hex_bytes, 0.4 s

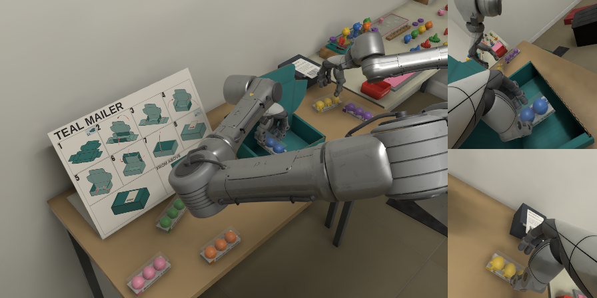R 359 835 1208, 0 100 0, -48 0 88, 49, tips 13 18 134, 24 83 135, 7 84 135, -11 85 131. L 141 832 945, -1 100 -1, -81 -1 -59, 32, tips 15 -26 134, 25 -74 135, 6 -73 135, -12 -73 131. Base. Camera 916, 0 68 73, 100 0 0

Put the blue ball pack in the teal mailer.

7EB7FB9AA8018007F18598008008008008008008008008008008008007F88069D6800800800D6380080080080B7FB80D800800800800800800800800800
